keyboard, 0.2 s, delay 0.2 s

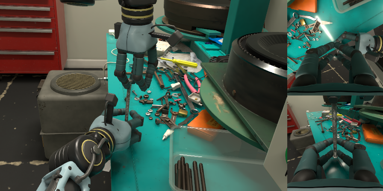R -16 352 536, 33 22 92, 94 0 -34, 2, tips 19 -9 129, 19 9 129, -19 9 129, -19 -8 129. L 2 248 529, 5 100 7, -45 8 -89, 0, tips 19 5 131, 19 -8 131, -19 -12 132, -19 12 132. Camera 398, 3 47 88, 100 -6 0

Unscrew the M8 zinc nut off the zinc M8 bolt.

R> e3 x2 thumb 0 -7 3 index 0 10 6 middle 0 10 6 ring 0 -11 6 L> a2 w7 q23 index 0 -1 1
